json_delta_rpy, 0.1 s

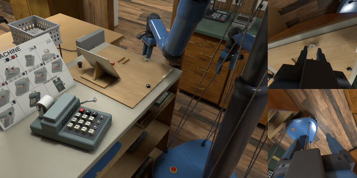R 210 -215 875, 0 0 -100, 0 -100 0, 94. L 527 132 893, 0 14 -99, -100 1 0, 34. Base. Camera -570 818 1636, 69 -38 -62, -46 -89 3

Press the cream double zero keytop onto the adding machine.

{"left": {"position": {"x": 0.2, "y": -0.1, "z": -6.1}, "rotation": {"roll": 0.0, "pitch": 0.0, "yaw": -0.5}}}
